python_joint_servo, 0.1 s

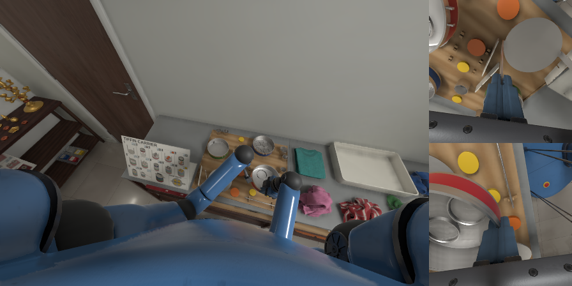R joints 18 -18 122 14 -104 -87, 325 -239 162, 7 23 -97, -95 30 0, 4. L joints -46 14 99 -9 -108 56, 421 -87 226, 18 4 -98, -22 97 0, 3. Torso joints 831. Base. Camera 102 4 943, 54 4 -84, 7 -100 0
right.servo_j([0.312, -0.314, 2.128, 0.248, -1.811, -1.521])
right.gripper.move(0.004)
left.servo_j([-0.803, 0.251, 1.733, -0.162, -1.880, 0.970])
left.gripper.move(0.003)
torso.move(0.831)
base.move(0.000, 0.000, 0.000)

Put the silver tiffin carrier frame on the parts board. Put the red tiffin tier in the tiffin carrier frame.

right.servo_j([0.313, -0.317, 2.132, 0.248, -1.808, -1.523])
right.gripper.move(0.000)
left.servo_j([-0.807, 0.247, 1.728, -0.166, -1.876, 0.960])
left.gripper.move(0.000)
